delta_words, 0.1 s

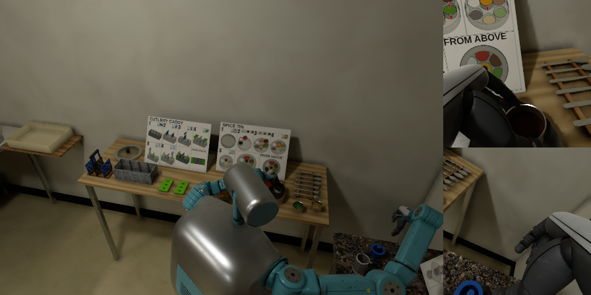R 678 971 780, -16 98 8, 44 0 90, 39, tips 15 9 124, 15 84 126, 6 44 74. L 290 1132 1205, 61 79 -5, -9 0 -100, 35, tips 16 -12 124, 15 -79 126, 6 -45 62. Base. Camera 1194, -1 59 81, 100 2 0

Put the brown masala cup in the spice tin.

R right 0 open 1t500499500i500501500m500500500 L down 12 near 1 close 15t501487499i501512499m500500500
